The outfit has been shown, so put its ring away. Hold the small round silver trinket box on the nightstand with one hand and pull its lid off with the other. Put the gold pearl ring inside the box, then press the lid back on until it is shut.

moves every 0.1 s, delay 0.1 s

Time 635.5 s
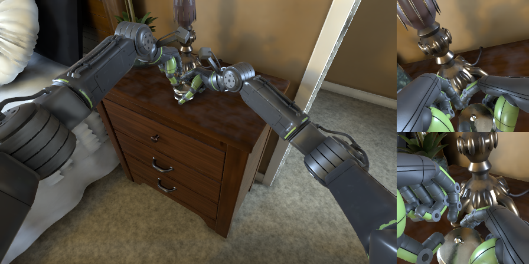C546 R486606397426568500497496600085t515497624i524597625m509598625r490540566l479539560e569592314 L485594397528596507490510401010t517471606i517435608m506456574r490460566l479461559e441559300

hold
R498510498t500507500i500494500m495496501
R498505498t500513500i500488500m497488501
R498501498t500512500i500488500m497487501
R499500497t500499500i500488500
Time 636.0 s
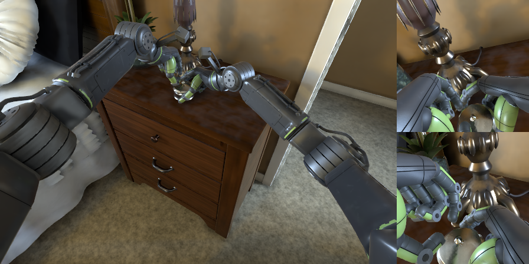C546 R486606397427568500497497600070t515506624i523587625m509596625r490540566l479539560e569591314 L485594397529596506490510401010t517471606i517435608m506456574r490460566l479461559e441559299

Ri500489500m498488500
Ri500495500m498488500
Ri500503500m498488500
Rt500501500i500499500m498495500
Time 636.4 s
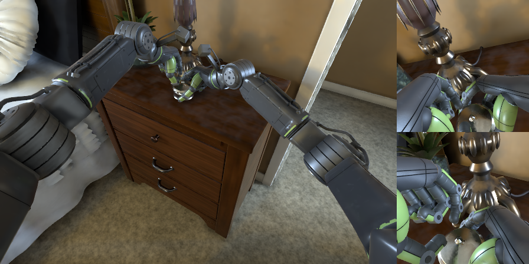C546 R486605397427568498496498600063t515503624i523577626m508586626r490540566l479539560e569591314 L485594397529596506490510401010t517471606i517435608m506456574r490460566l479461559e441559299

Rt501524499i499487498m498491498r500500498l500500498
Rt503547490i498475494m498481494r500500497l500500497
Rt506559479i497469490m498473490r500500497
Ri497468490m498475492r500500497l501500497
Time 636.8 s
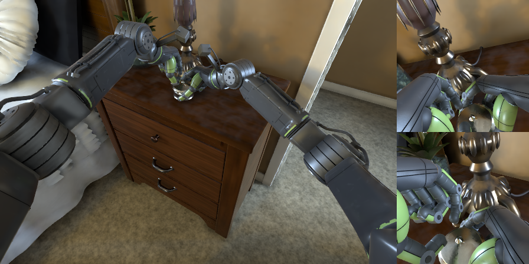C546 R486605397427568498496499600053t515510625i523576625m507580625r490540565l479539558e569591314 L485594397528596507490510401010t517471606i517435608m506456574r490460566l479461559e441559299

Rt506557477i497465488m498472491r500500497
Rr500500497l501501498
Rt505553480i497466489m498474492r500500497l500500498
Rt504548485i497471492m497477494l500500498
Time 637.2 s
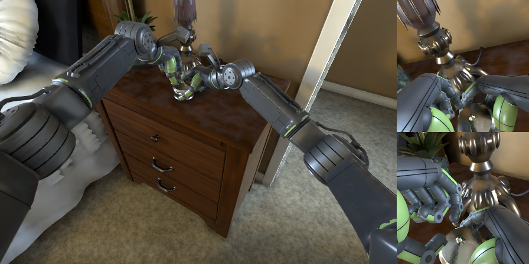C546 R486605396427568498496499600051t515511624i524576625m508579624r490540561l479540555e569591314 L485594397528596506490510401010t517471606i517435608m506456574r490460566l479461559e441559299

Rt504543488i497474493m497480495r500501497l500500498
Rt503538491i497476494m498483496l500501498
Rt503535492i497478495m498484496
Rt502532494m498485497r499501499l500501499 L500500499
Rl500501499 L501504501e507497501
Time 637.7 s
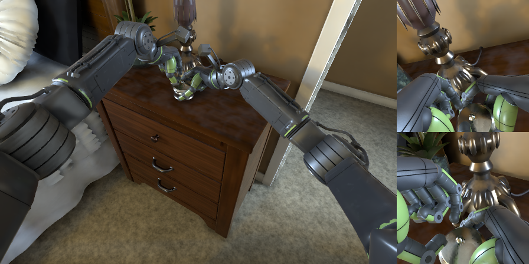C546 R486605397427568498496499600052t515510624i524576625m508579624r491541557l479541552e569591314 L485594397529596506490510401010t517471606i517435608m506456574r490460566l479461559e441559299

Rt503536492i498476494m498484496r499501499 L502508504e516497501
Rt504541490i498474493m498482495r500501499 L503511507e531496501
Rt504545488i498472493m498480495r500502499 L504513506e541495498
Rt504547486i497471492m498479494 L503510502e528498498
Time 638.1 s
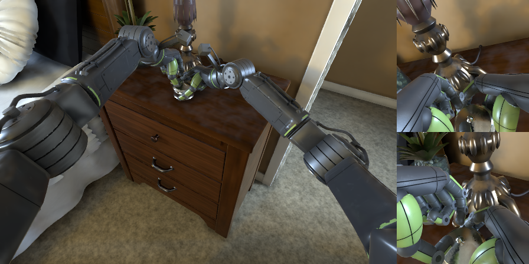C546 R486605397427568498496499600052t515510624i524576625m508579624r490542556l478542551e569591314 L487598400529596506490510401011t518471606i517435608m506456574r490460566l479461559e453557299

Rt504546487 L501509499e511502499
Rt506544488 Lt499500502e504503499
Rt506542489i497471492m498480495
R498503497t506540490i498472493m498481495
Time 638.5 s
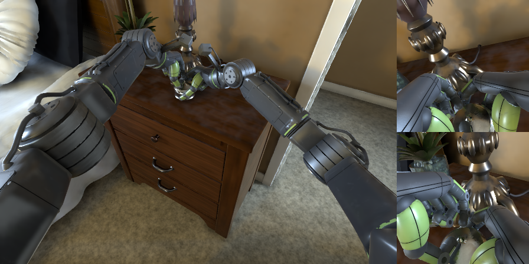C546 R486605398427568498496499600052t513511624i523576625m507579625r490543556l478542551e569591315 L487598401529595507490510401010t518471604i517435608m506456574r490460566l479461559e456556299

Rt506539491i498473493 Lt498500503
Rt504530495i499480496m499486497 L500506499
R498501497t501510499i499493499m499495499 L500503499t498500504e491505501
R498499497t500499500i499501500m500501500 L499499498t498501504e484505502
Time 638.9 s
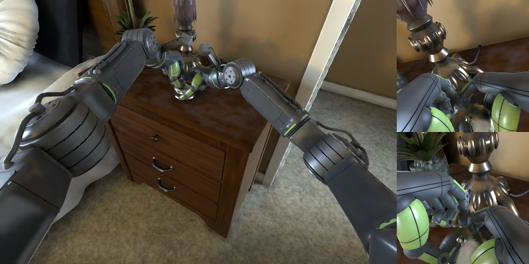C546 R486605398427568498496499600052t513511624i524576625m508580625r490543556l478542551e569591315 L487598401529595507490510401010t518471605i517435608m506456574r490460566l479461559e456556299

R500499497t500497500i499503500m500503500 L499494496e479503501
R502499498t500496500i500504500m500504500 L498490493500499501500e476499502
R505499498t501497500i500508500m499506501r500498504l500500503 L496485489t501500499e471495501
R507499499t501499500i500506500m498506501r500499503l500499503e506498499 L495485487500500500500t501499498e470494499
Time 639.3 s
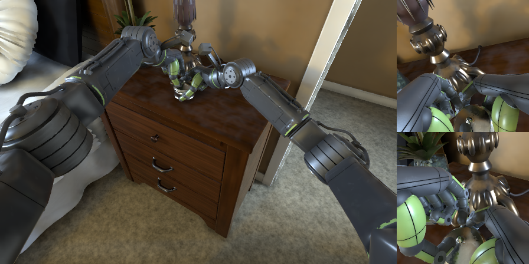C547 R487606396427568497496500600061t513507624i523581625m508584625r490543556l478542551e570590314 L487596398528596507491510401011t516472609i517435608m506456574r490460566l479461559e443557299

R506499500t501502501i500503500m498505501r500498506l501498506e505502501 L495490488e476495499
R504500499t501502500m499499500r500499504l500499503 L495494489
Rt501502500i501499500m498498500r500500504l500500503
Rm498497500r500500502l500500502
